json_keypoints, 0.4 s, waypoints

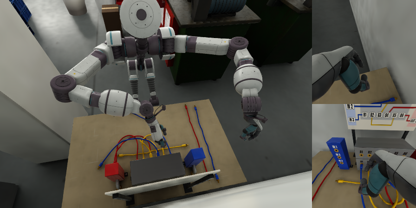R 741 52 145, 6 49 -87, 97 -22 -6, 16, tips 24 33 133, 25 84 135, 9 54 93. L 860 530 202, 47 -37 -80, 0 -91 42, 16, tips 24 -33 133, 26 -84 135, 9 -54 93. Base. Camera 1073 -98 1069, -54 13 -83, 19 98 3
{"right": {"points": [734.2, -6.5, 249.9, 723.6, 55.9, 146.4, 758.5, 48.1, 144.3], "thumb": [24.5, 32.9, 133.0], "index": [25.4, 84.2, 135.3], "middle": [8.9, 54.0, 92.6]}, "left": {"points": [803.2, 573.7, 297.8, 859.7, 513.2, 209.2, 859.9, 545.9, 194.2], "thumb": [24.1, -32.7, 133.3], "index": [25.6, -84.1, 135.2], "middle": [8.8, -54.1, 92.7]}, "base": [0.0, 0.0, 0.000]}

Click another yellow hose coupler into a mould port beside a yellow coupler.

{"right": {"points": [772.0, 98.2, 151.5, 754.5, 157.7, 47.3, 790.6, 157.3, 47.2], "thumb": [24.3, 32.3, 132.8], "index": [25.3, 85.0, 134.6], "middle": [8.9, 54.1, 92.7]}, "left": {"points": [806.2, 596.8, 296.7, 864.0, 536.8, 208.5, 864.0, 569.5, 193.6], "thumb": [24.1, -32.0, 133.8], "index": [25.7, -83.9, 135.1], "middle": [8.9, -53.6, 92.1]}, "base": [0.1, -0.1, 0.000]}
